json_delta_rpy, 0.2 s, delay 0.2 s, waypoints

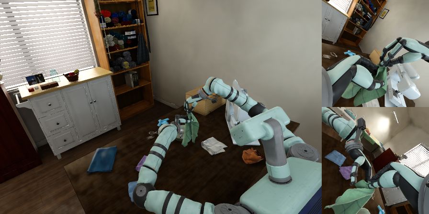R 639 -23 341, 15 15 -98, 56 80 21, 0, tips 13 34 106, 18 43 106, 3 42 107. L 621 -13 309, -20 -97 -15, -97 18 15, 24, tips 13 -21 105, 18 -58 105, 3 -58 105. Base. Camera -24 540 845, 76 -44 -47, -54 -84 -8

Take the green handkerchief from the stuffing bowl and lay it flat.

{"right": {"position": {"x": 0.2, "y": 0.6, "z": 0.0}, "rotation": {"roll": -0.5, "pitch": 0.2, "yaw": -1.0}, "thumb": {"thumb_x": 1.0, "thumb_y": 11.8, "thumb_z": -3.2}, "index": {"index_x": -0.9, "index_y": -7.8, "index_z": -2.4}, "middle": {"middle_x": 1.3, "middle_y": -5.8, "middle_z": -3.4}}, "left": {"position": {"x": 7.7, "y": 44.2, "z": 5.1}, "rotation": {"roll": 0.6, "pitch": -0.3, "yaw": -0.2}, "grip": 0.34, "thumb": {"thumb_x": 0.1, "thumb_y": 1.8, "thumb_z": 0.0}, "index": {"index_x": 0.0, "index_y": -1.7, "index_z": 0.0}, "middle": {"middle_x": 0.0, "middle_y": -1.7, "middle_z": 0.0}}, "base": {"forward": 0.2, "left": 0.1, "turn_left": 0.0}}
